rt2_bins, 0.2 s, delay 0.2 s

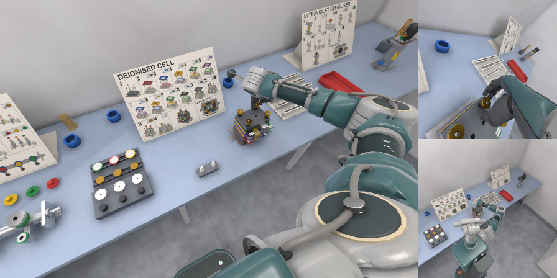R 545 -478 132, 0 -2 -100, 44 -90 2, 30, tips 15 24 124, 24 70 126, 6 70 125, -10 41 63, -21 39 58. Base. Head -27 55. Camera 117 -38 714, 51 -26 -82, -45 -89 0

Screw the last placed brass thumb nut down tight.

0 128 128 128 128 129 195 176 128 128 128 128 128 128 128 128 128 128 128 128 128 128 128 128 128 128 128 128
